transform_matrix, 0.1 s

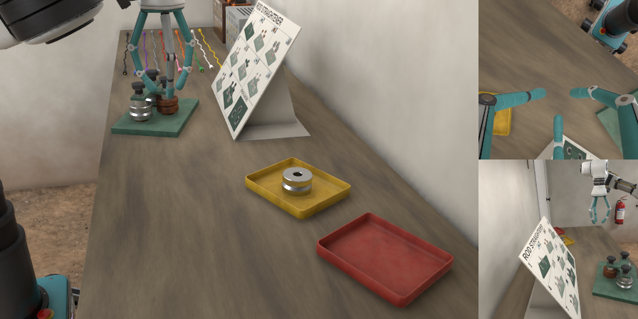R 435 -195 186, 0 0 -100, 0 100 0, 43, tips 0 -28 200, 24 14 200, -25 14 199. Base. Camera 310 -1035 465, 27 85 -46, 95 -31 0
matrix: -1.000 -0.001 -0.003 0.435 -0.001 1.000 -0.001 -0.195 0.003 -0.001 -1.000 0.186; gripper: 0.043; thumb: 0.000 -0.028 0.200; index: 0.024 0.014 0.200; middle: -0.025 0.014 0.199
base: 0.000 0.000 0.000

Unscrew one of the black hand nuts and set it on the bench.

matrix: -1.000 0.000 -0.002 0.435 0.000 1.000 0.002 -0.197 0.002 0.002 -1.000 0.186; middle: -0.025 0.015 0.200
base: -0.032 -0.035 0.109
